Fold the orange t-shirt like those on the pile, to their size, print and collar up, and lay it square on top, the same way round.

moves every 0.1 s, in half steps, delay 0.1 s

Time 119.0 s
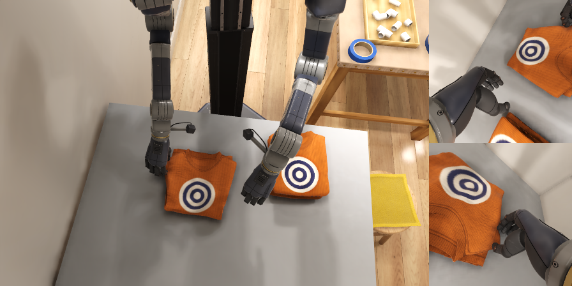C568 R452774341500600499477500403029t515525624i521569626m504568626r487568622l472570609e453696440 L528747314509599511560486578046t515483624i521423626m504422625r488422622l473421609e572705397

Rt500504500i500494500m500495500r500494500l501495500
R502504506t500504500m500495500r500494500l501494500
Rt500504500i500495500m500494500r500494500l500495500
R500506506t500504500i500494500m500494500r500494500l500495500
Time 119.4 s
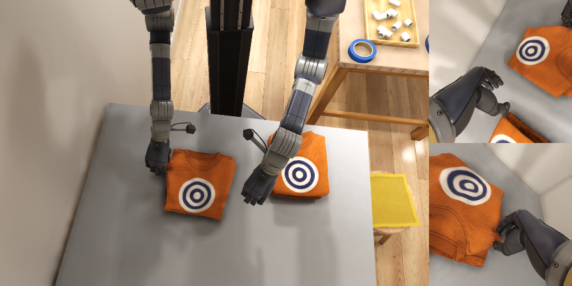C568 R452774341500600499477500403020t515529624i521565626m504562626r487561622l473564609e453696440 L528747314509599511560486578046t515483624i521423626m504422625r488422622l473421609e572705397

Rt500504500i500494500m500494500r500494500l500495500
Rt500505500i500493500m500494500r500494500l500495500
Rt500505500i500498499m500494500r500494499l500495500
Rt500506500m500494500r500494499l500495500
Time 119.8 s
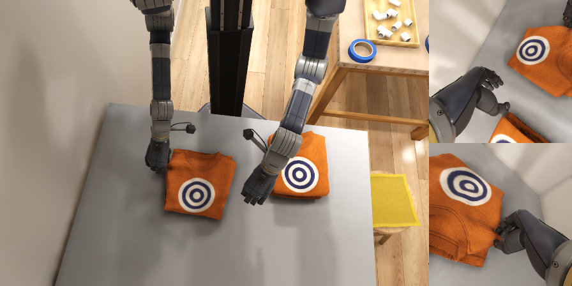C568 R452774341500600499477499403011t515532625i521562626m504555626r487553622l472558609e453696440 L528747314509599511560486578046t515483624i521423626m504422625r488422622l473421609e572705397

R500506506t500507499m500494499r500494500l500494500
Rt500507499m500494499l500494500
Rt500507499m500495499l500494500
Rt500504499m500498499r500501500l500497500
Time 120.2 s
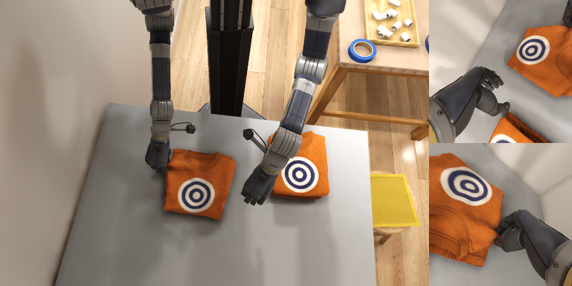C568 R452774341500600500477500403006t515536625i521563626m504550626r487548622l472551610e453696440 L528747314509599511560486578046t515483624i521423626m504422625r488422622l473421609e572705397

Rt502519493i499490497m501494497l501501500
Rt504535483i499481493m501490494
Rt507544473i498475489m501486492
hold
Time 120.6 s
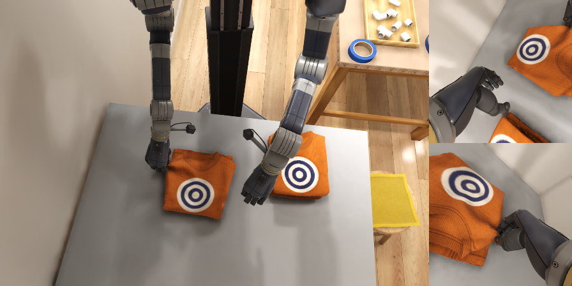C568 R452774341500600500477500403000t516543623i523557624m504551626r487549622l473551610e453696440 L528747314509599511560486578046t515483624i521423626m504422625r488422622l473421609e572705397

Rt505538476i496480491
R502504504i493482492l500499500
Rt504529480r500499500
R500502502t502508495i495493497m500496498
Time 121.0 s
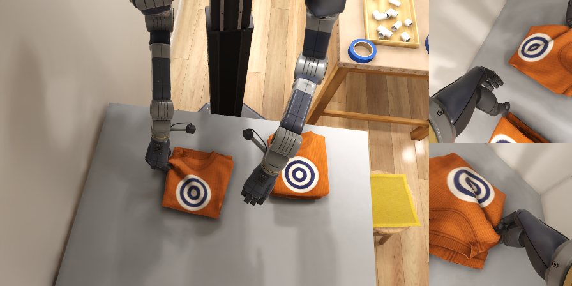C568 R452774341500600500477500403000t518571608i524546620m505538619r487549622l473551610e453696440 L528747314509599511560486578046t515483624i521423626m504422625r488422622l473421609e572705397

R500502502t502503498
R500502502t502504498i496493497
R500504502t503505497i497491495l500499500
hold
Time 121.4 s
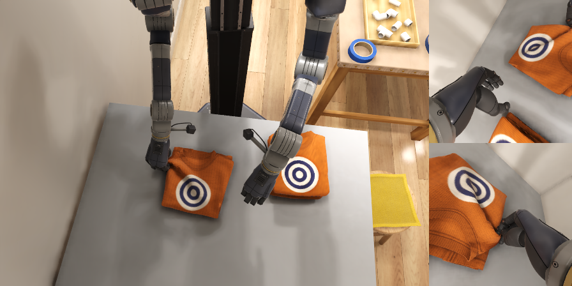C568 R452775341500600500477500403000t516571609i522547621m505537619r487548622l473550610e453697440 L528747314509599511560486578046t515483624i521423626m504422625r488422622l473421609e572705397

Rr500499500
R500504502i496493497
Rt502505496i496494497
R500504502i497493497
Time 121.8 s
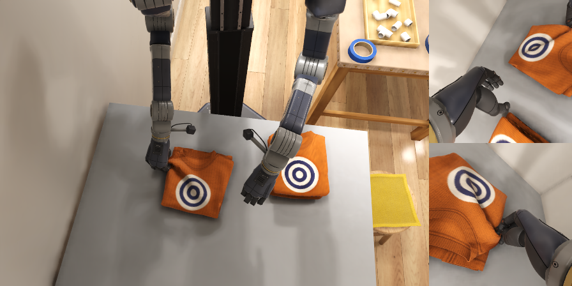C568 R452775341500600500477500403000t515571609i522546620m505537619r487547622l473550610e453697440 L528747314509599511560486578046t515483624i521423626m504422625r488422622l473421609e572705397

Ri498491496
Rt504505497l500499500
R500506504
hold
Rt504506496
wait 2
R500500502
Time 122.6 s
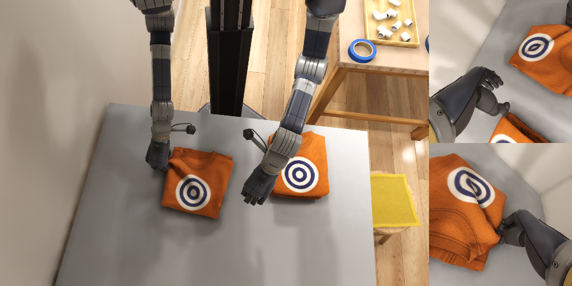C568 R452775341500600500477500403000t516572609i522545620m505537619r487547622l472549610e453697440 L528747314509599511560486578046t515483624i521423626m504422625r488422622l473421609e572705397

R498498502
R496492500i497491495
R496484498
R496478498
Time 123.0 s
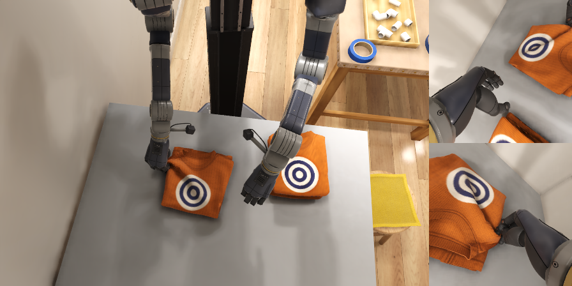C568 R451773340500600500477500403000t517572609i524544620m505537619r487547622l472549610e452697440 L528747314509599511560486578046t515483624i521423626m504422625r488422622l473421609e572706397

R496476498i496494497
R496474496
R496476496
R496478496i497491495
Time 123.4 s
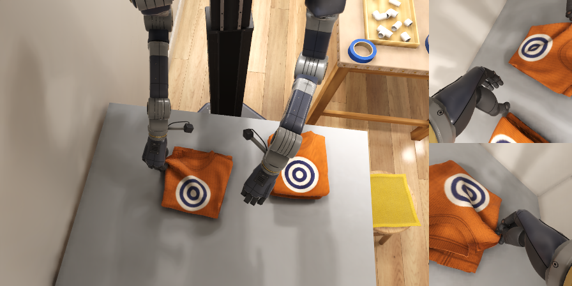C568 R450768339500600500477500403000t516572609i523546621m505537619r487547622l472549610e452696440 L528747314509599511560486578046t515483624i521423626m504422625r488422622l473421609e572705397

R496480496
R496486498
R498490500500502502500i499489494m500499500
R500494500
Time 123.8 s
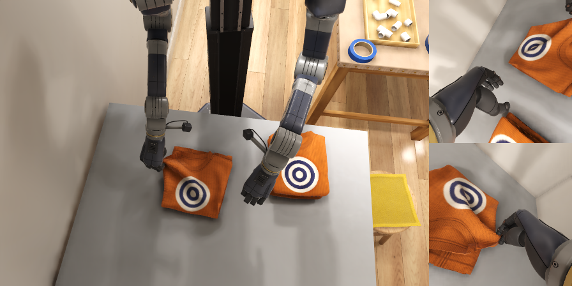C568 R449765339500600501476500403000t514572609i521546621m505536619r487547622l472549610e451696440 L528747314509599511560486578046t515483624i521423626m504422625r488422622l473421609e572705397

R500498500498500500500
hold
Ri498491495
hold
